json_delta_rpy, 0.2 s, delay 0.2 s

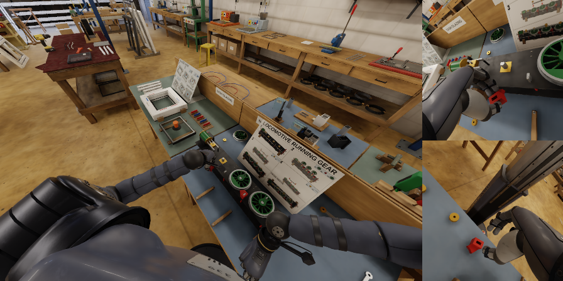R 194 -96 89, 1 0 -100, -98 21 -1, 31, tips 15 24 124, 24 69 125, 6 70 125, -10 40 66, -21 39 59. L 456 215 156, 0 -1 -100, -99 -10 0, 19, tips 16 -32 124, 24 -68 126, 6 -65 125, -10 -43 56, -22 -42 51. Base. Camera 120 36 771, 60 30 -74, 45 -89 0

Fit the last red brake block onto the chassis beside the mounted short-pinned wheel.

{"left": {"position": {"x": 7.3, "y": -26.4, "z": 7.9}, "rotation": {"roll": -0.2, "pitch": 0.2, "yaw": 18.5}, "grip": 0.05}}
